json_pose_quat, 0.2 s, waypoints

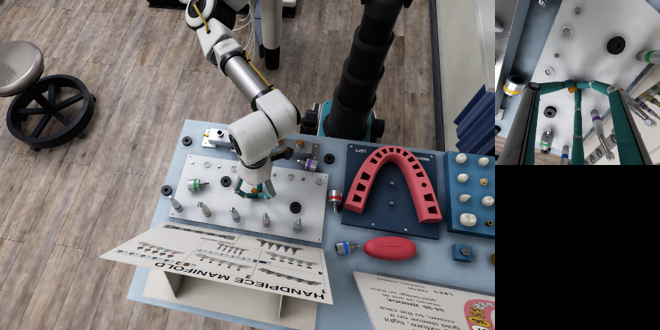R 576 -257 13, 0 0 -100, 100 3 0, 7, tips 0 -12 199, 3 2 199, -11 8 200. Base. Camera 905 -146 868, -42 -17 -89, -22 97 -8
{"arm": {"position": [0.576, -0.257, 0.013], "rotation": [0.000, -0.698, -0.716, -0.002], "gripper": 0.007, "thumb": [0.000, -0.012, 0.199], "index": [0.003, 0.002, 0.199], "middle": [-0.011, 0.008, 0.200]}, "base": [0.000, 0.000, 0.000]}

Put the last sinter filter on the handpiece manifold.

{"arm": {"position": [0.576, -0.257, 0.019], "gripper": 0.000, "thumb": [0.000, -0.008, 0.198], "index": [0.000, 0.000, 0.197], "middle": [-0.005, 0.003, 0.198]}}
